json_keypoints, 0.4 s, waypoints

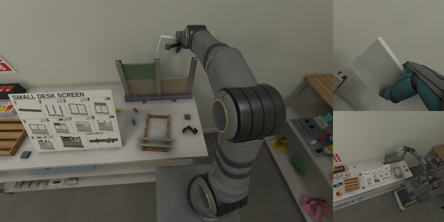R 621 68 342, 36 11 -92, 93 -2 36, 8, tips 13 28 104, 19 49 106, 3 50 105. Base. Camera 13 154 694, 59 -4 -81, -6 -100 0
{"arm": {"points": [577.4, 55.4, 452.7, 608.1, 68.7, 336.6, 634.3, 68.1, 346.9], "thumb": [13.0, 28.5, 104.4], "index": [18.5, 48.6, 106.0], "middle": [2.9, 49.8, 105.4]}, "base": [0.0, 0.0, 0.000]}

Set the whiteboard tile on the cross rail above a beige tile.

{"arm": {"points": [569.7, 75.7, 436.3, 611.7, 71.0, 323.6, 629.8, 70.1, 332.1], "thumb": [14.4, 37.1, 101.9], "index": [17.8, 42.2, 103.9], "middle": [2.9, 47.9, 104.7]}, "base": [0.0, -0.1, 0.000]}
